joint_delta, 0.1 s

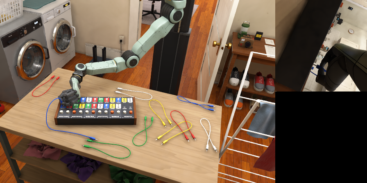R joints 46 40 55 75 -57 -157, 772 -451 89, 85 -46 -24, 49 87 4, 0, tips 23 43 128, 25 66 131, 8 54 75, -14 52 67. Torso joints 600. Base. Camera 1662 220 993, -77 -20 -60, -30 95 6

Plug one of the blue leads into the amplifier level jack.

R500501493504501493500t502523487i506476481r500500500
